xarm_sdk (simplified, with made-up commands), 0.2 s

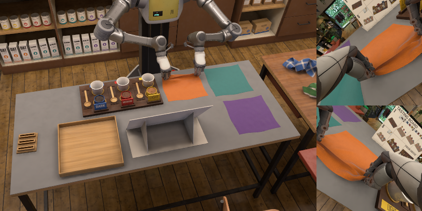R 595 -113 853, 2 1 -100, 100 5 2, 0, tips 16 36 134, 25 51 134, 6 51 135, -11 46 60. L 601 92 853, 1 0 -100, -99 12 -1, 0, tips 17 -39 135, 26 -53 135, 7 -54 136, -11 -46 60. Base. Camera 2008 -614 2231, -64 21 -74, 27 96 3
right.set_servo_cartesian([595.3, -113.2, 853.2, 178.6, -0.3, 93.0])
right.set_gripper_position(0)
right.move_thumb(16.2, 35.9, 133.6)
right.move_index(25.1, 50.8, 134.2)
right.move_middle(6.4, 50.6, 135.4)
right.move_ring(-11.0, 46.4, 60.3)
left.set_servo_cartesian([601.4, 92.1, 852.7, -179.3, -0.1, -96.9])
left.set_gripper_position(0)
left.move_thumb(16.5, -39.0, 135.3)
left.move_index(25.8, -53.3, 135.3)
left.move_middle(7.5, -54.1, 136.4)
left.move_ring(-10.9, -46.0, 60.3)
base.move(0.0, 0.0, 0.0)

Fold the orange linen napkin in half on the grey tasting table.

right.set_servo_cartesian([605.7, -114.2, 862.2, 178.6, -0.3, 93.0])
right.move_thumb(17.0, 45.2, 130.9)
right.move_index(24.4, 48.5, 133.1)
right.move_middle(6.0, 46.2, 133.2)
right.move_ring(-11.0, 45.6, 60.9)
left.set_servo_cartesian([612.0, 91.2, 861.7, -179.3, -0.1, -96.9])
left.move_thumb(18.1, -54.0, 131.0)
left.move_index(23.6, -46.2, 133.5)
left.move_middle(6.2, -47.2, 133.2)
left.move_ring(-10.9, -45.9, 60.3)
base.move(-0.1, 0.1, 0.0)
